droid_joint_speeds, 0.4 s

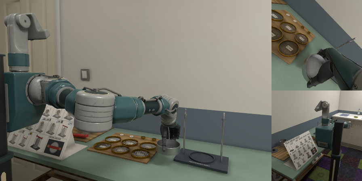R joints 95 131 -98 105 102 -51 -27, 241 -590 103, 2 0 -100, 100 -9 2, 96, tips 14 -11 123, 20 104 125, 4 104 125, -13 101 122, -27 100 104. Torso joints 637. Base. Camera -577 -657 416, 96 25 -10, 25 -97 2

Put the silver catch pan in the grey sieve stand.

[0.14, -0.37, -0.17, -0.87, 0.20, 0.02, -0.31, 0.11, 0.000, 0.000, 0.000, 0.000, 0.000, 0.000, 0.000, 0.000, 0.000, 0.000, 0.000, 0.000, 0.000, 0.000, 0.000, 0.000, 0.000, 0.000, 0.000]
